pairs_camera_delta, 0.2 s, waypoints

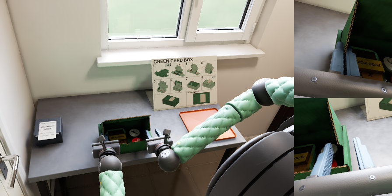R 24 162 1120, -30 -41 86, 95 -13 27, 38. L -199 174 1086, -28 -43 86, 96 -9 26, 2. Base. Camera 926, 9 -78 -62

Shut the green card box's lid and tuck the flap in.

R: position x=+42 y=-21 z=-16 rotation rx=-2.4 ry=+0.1 rz=-15.6 | L: rotation rx=-0.5 ry=-0.4 rz=-0.2 grip=-2 | base forward=+0 left=+0 turn_left=+0.0
